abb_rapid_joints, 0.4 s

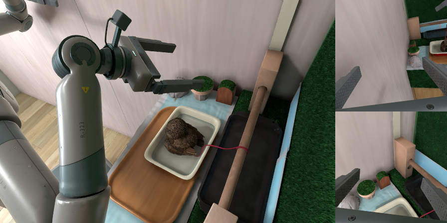R joints -17 71 56 140 60 -86 -126, 483 -551 1193, 85 -21 -49, -34 -92 -19, 128. L joints 61 39 -23 144 -108 77 24, 502 72 1249, 54 -78 -32, -84 -53 -13, 128. Torso joints 707. Camera 167 -841 1528, 41 50 -77, 68 -73 -11
T_ROB_R: MoveAbsJ [-17.2,70.7,55.9,139.8,60.2,-86.1,-125.8], vmax, fine, tool0;
T_ROB_R: g_MoveTo 128.0;
T_ROB_L: MoveAbsJ [60.6,39.4,-22.6,144.0,-107.8,76.7,24.0], vmax, fine, tool0;
T_ROB_L: g_MoveTo 128.0;
Set_torso [707.1];

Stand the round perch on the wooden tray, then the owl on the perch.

T_ROB_R: MoveAbsJ [-11.0,71.7,43.0,139.0,55.5,-84.1,-122.6], vmax, fine, tool0;
T_ROB_L: MoveAbsJ [60.6,39.4,-22.5,144.0,-107.8,76.7,24.0], vmax, fine, tool0;
